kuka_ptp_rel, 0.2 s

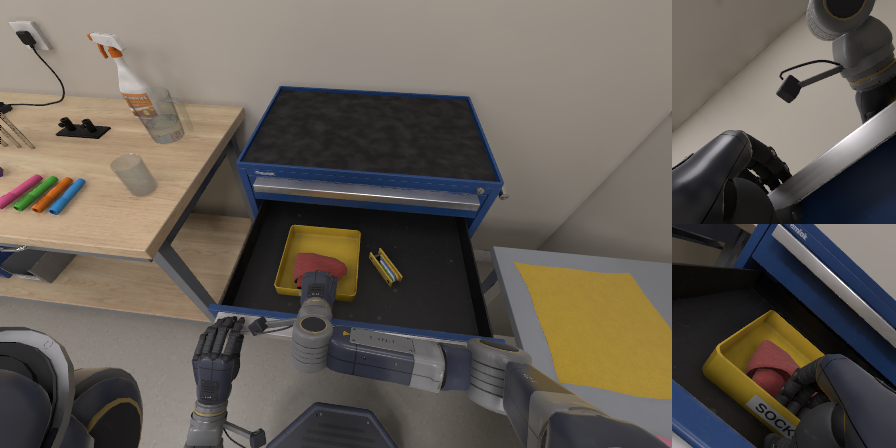R joints 1 32 -88 90 -20 -83 83, 405 100 24, 27 3 -96, 96 11 27, 24, tips 15 27 124, 22 66 125, 4 65 125, -12 66 122, -28 68 109. L joints 9 -38 11 77 -13 83 15, 293 241 65, 99 0 -14, -14 3 -99, 16, tips 16 -32 123, 21 -63 125, 4 -63 125, -13 -62 121, -28 -60 109. Torso joints 564. Base. Head 7 50. Camera 108 9 662, 64 8 -77, 12 -99 0

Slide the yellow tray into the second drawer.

R: PTP_REL {A1 -0.51, A2 1.12, A3 1.97, A4 3.47, A5 1.40, A6 -3.08, A7 -2.71}
R: GRIP(25.2)
R: SET_thumb({thumb_x 1.1, thumb_y 1.5, thumb_z -0.3})
R: SET_index({index_x 0.0, index_y -2.4, index_z 0.0})
L: GRIP(0.8)
